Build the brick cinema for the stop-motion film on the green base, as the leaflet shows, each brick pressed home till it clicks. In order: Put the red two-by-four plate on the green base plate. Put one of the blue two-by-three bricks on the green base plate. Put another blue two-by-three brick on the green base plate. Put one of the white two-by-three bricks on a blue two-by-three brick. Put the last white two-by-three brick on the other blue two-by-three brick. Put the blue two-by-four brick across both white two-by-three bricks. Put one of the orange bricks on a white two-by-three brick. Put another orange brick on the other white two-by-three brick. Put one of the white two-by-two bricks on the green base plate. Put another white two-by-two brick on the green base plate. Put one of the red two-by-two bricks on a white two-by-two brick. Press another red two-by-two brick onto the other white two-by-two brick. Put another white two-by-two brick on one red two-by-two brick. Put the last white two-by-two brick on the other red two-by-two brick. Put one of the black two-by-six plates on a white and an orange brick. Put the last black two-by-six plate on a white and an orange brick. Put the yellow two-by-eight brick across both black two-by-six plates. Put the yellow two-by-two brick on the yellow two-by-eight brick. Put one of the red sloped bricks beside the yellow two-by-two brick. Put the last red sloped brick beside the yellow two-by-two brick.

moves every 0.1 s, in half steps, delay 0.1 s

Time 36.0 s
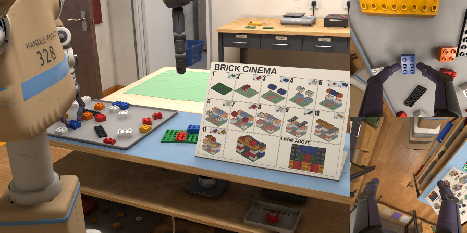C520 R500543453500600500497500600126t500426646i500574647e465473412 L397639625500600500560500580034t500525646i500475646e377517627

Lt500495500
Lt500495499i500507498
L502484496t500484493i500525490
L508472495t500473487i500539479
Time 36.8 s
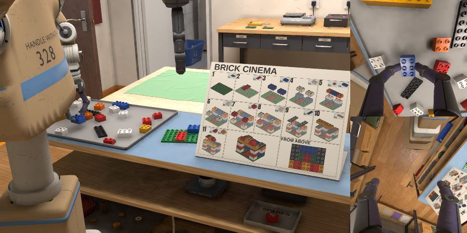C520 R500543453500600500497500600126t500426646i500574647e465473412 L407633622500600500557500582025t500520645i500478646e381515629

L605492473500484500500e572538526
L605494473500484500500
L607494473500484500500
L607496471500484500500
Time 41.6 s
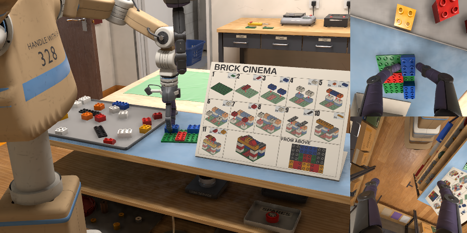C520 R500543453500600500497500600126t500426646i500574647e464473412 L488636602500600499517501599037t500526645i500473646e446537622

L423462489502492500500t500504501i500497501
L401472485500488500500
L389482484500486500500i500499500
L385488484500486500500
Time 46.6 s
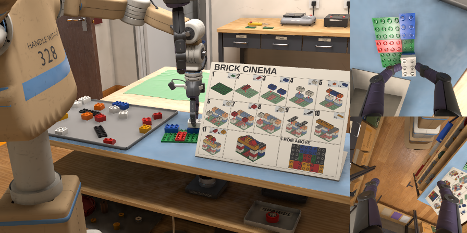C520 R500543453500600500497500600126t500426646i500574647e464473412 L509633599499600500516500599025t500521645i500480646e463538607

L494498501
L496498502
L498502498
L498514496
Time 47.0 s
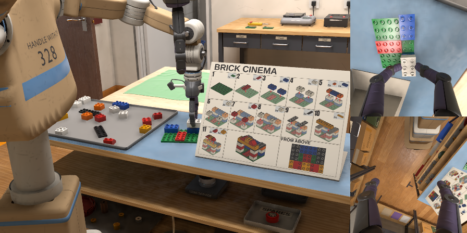C520 R500543453500600500497500600126t500426646i500574647e464473412 L509634599499600500516500599025t500521645i500480646e463538607

L498524496
hold
L498516496
hold
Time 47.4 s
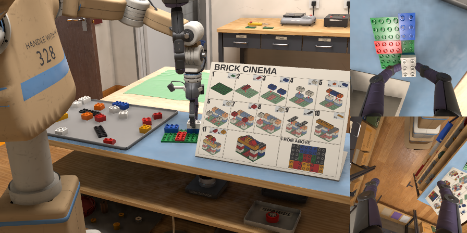C520 R500543453500600500497500600126t500426646i500574647e465473412 L509635599500600500516500599024t500521644i500480645e463539606

hold
hold
L498508498t500484495i500524491
L498500498t500500501i500501500
L498498496t500502500i500498500
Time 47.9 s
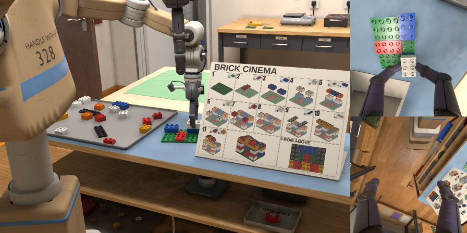C520 R500544453500600500497500600126t500426646i500574647e465473412 L509635599499600500516500599025t500521645i500480646e463539606

L496494498t500504500i500497500
L494478499t500506499i500494500
L490462503t500507500i500493500
L474452518500492500500t500504501i500495501
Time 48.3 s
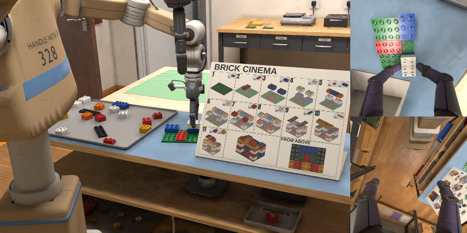C520 R500543453500600500497500600126t500426646i500574647e464473412 L509632599500600500516500599036t500527645i500475646e462536609

L457454538500482500500t500501501e466470543
L439466559500472500500
L424482572500466500500
L419494577498464500500
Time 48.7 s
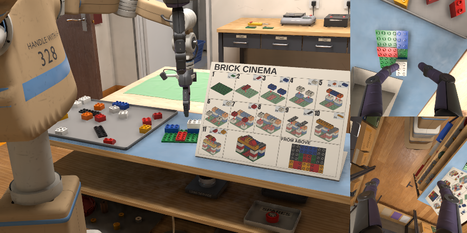C520 R500543453500600500497500600126t500426646i500574647e464473412 L499625609500600500501500600042t500529646i500471647e449532621

L419498579498464500500
L421500576500466502500
L417502577500466502500
L419502577500464500500
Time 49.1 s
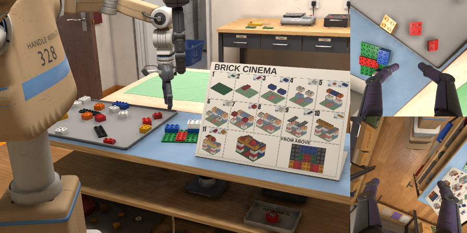C520 R500543453500600500497500600126t500426646i500574647e464473412 L482625626500600499475501597042t500529646i500471647e432530630

L419502577502464500500
L419502579502464500500
L419502577500466500500
L421500578500466500500
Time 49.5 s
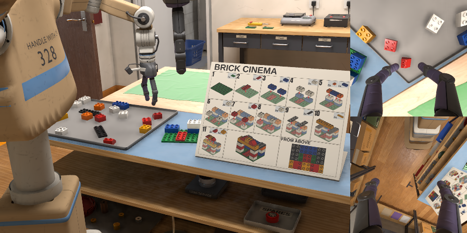C520 R500543453500600500497500600126t500426646i500574647e464473412 L465626644500600499450500587042t500529646i500471647e418528633

L419500577502464500500
L421502576502466500500
L421502578500466500500
L419502577500466500500
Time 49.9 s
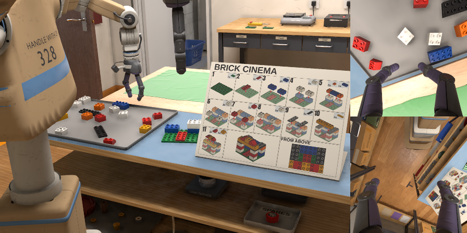C520 R500543453500600500497500600126t500426646i500574647e464473412 L448627661500600499429500571042t500529646i500471647e411527634

L426500572502466500500
L437500561502472500500
L452498544502480500500
L468498527502488500500
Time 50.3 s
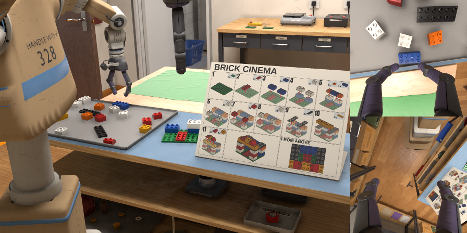C520 R500543453500600500497500600126t500426646i500574647e464473412 L433628676500600499415500553042t500529646i500471647e411529634

L481498514
L492496505
L496496500
hold
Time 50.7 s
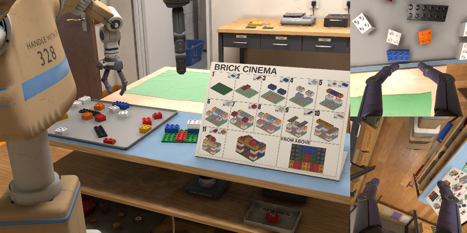C520 R500543453500600500497500600126t500426646i500574647e464473412 L430629679500600500414500550042t500529646i500471647e412529634

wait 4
L498498496
hold
hold
L498496496
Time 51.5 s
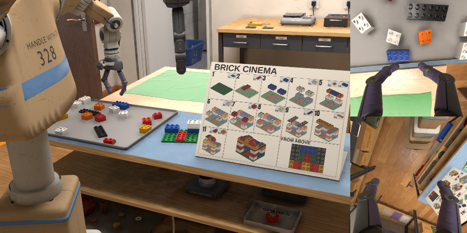C520 R500543453500600500497500600126t500426646i500574647e464473412 L430629679500600500414500550042t500529646i500471647e412529634

hold
B497501500
B489506501
B478513503
B468518505
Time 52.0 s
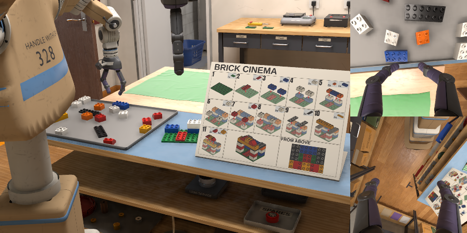C520 R496544455500600500497500600126t500426646i500574647e460473414 L426628681500600500413500550042t500529646i500471647e406529636

B461522506
B458523506
B458523506
B463521506
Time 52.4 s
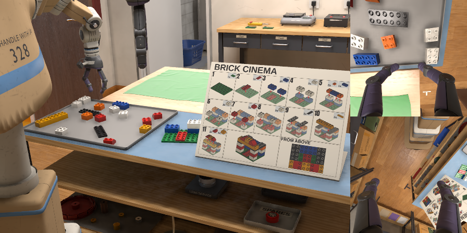C520 R478543467500600500495500600126t500426646i500574647e444473424 L403629691500600500412500548042t500529646i500471647e386529645

B471517505
B483510503
hold
hold
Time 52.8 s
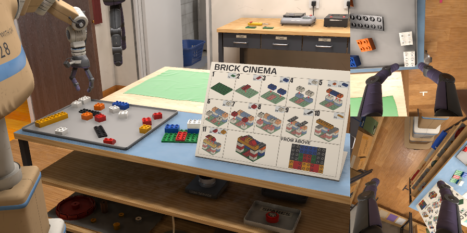C520 R470543472500600500494500600126t500426646i500574647e436473429 L393629696500600500412500548042t500529646i500471647e376529650

hold
hold
hold
hold
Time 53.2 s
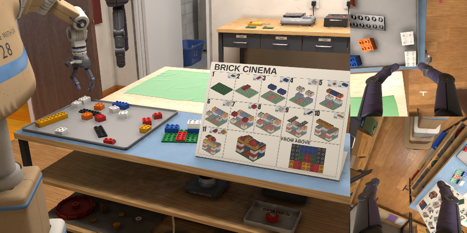C520 R471543472500600500494500600126t500426646i500574647e436473429 L394629695500600500412500548042t500529646i500471647e376529650

hold
hold
hold
hold
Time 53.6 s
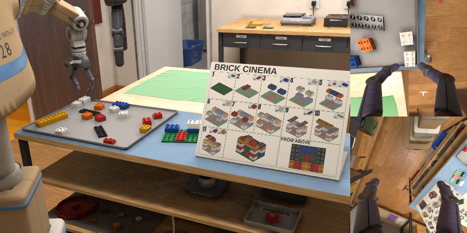C520 R471543472500600500494500600126t500426646i500574647e436473429 L394629695500600500412500548042t500529646i500471647e376529650

L496516498
L494534497
L494536497
L496528498t500496500i500505500
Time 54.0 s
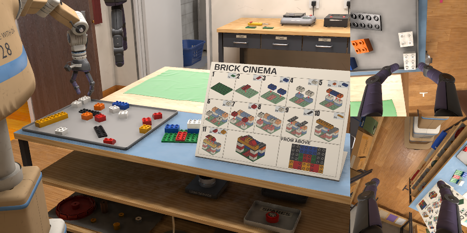C520 R471543472500600500494500600126t500426646i500574647e436473429 L393635695500600499412500548042t500529646i500471647e379533649

L498522496
L498518496t500496500i500505500
L498510498t500496500i500505500
L498504498t500496500i500505500
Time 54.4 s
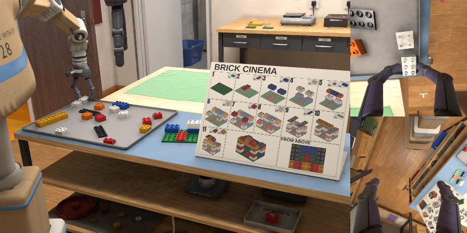C520 R471543472500600500494500600126t500426646i500574647e436473429 L393639695500600500412500547032t500524645i500476647e381536649

Lt500496501i500505500
L501498494t500497499i500508497
L505488492t500485494i500526489
L509474489t500473487i500539478
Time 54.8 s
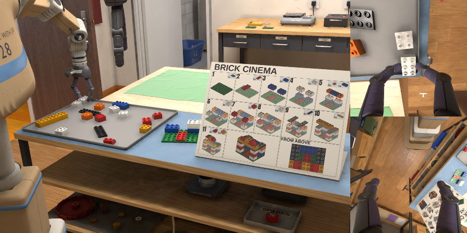C520 R471543472500600500494500600126t500426646i500574647e436473429 L393639695499600500412499547027t500524646i500480646e380535649

L527464470500508498500t500468484i500541476
L544462450500516500500i500541476
L566470429500526500500
L582480415498532500500t500470486
